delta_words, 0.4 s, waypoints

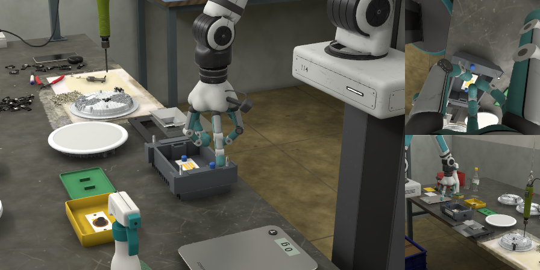R 21 595 1343, 0 100 0, -98 0 19, 15, tips 0 -16 132, 113 -37 129, 9 13 132, -9 13 132, -113 -36 129. Camera 716, 0 39 92, 100 0 0

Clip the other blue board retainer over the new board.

R down 53 away 2 open 4t500498500i499500500m501502500r498502500l500500500
